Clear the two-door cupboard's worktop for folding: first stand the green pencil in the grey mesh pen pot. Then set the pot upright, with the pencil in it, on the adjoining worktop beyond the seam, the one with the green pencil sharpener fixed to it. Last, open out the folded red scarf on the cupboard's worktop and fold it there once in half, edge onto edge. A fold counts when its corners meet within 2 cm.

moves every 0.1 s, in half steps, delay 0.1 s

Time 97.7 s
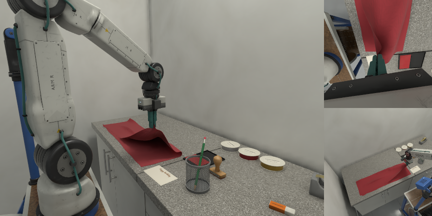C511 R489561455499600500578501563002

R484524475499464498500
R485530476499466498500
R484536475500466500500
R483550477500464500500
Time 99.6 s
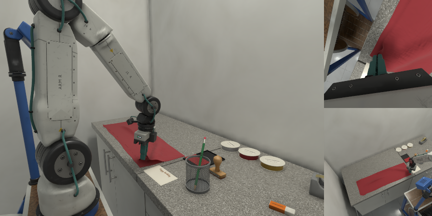C511 R479591443485599505533500595002

hold
hold
hold
hold
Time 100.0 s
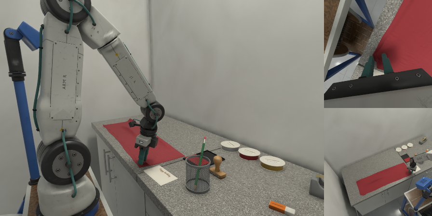C511 R478594443477597508533499595038

hold
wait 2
R502486499
R503470500
R501456502
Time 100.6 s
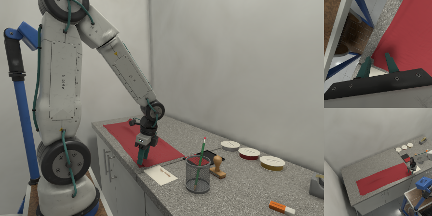C511 R478592443478597508533499595040

R501452502
R500468500
R500488500
hold
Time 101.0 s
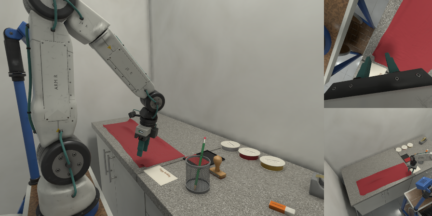C511 R478584443478597508533499595040

hold
R500504530497498492500
R501508562495494484500
R502508573495492479500
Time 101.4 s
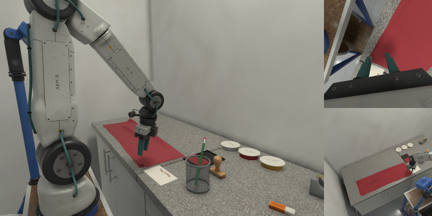C511 R478584447481598506531500595040

R504506572495492479500
R501506572495492479500
R502506566496494481500
R501502542497496490500
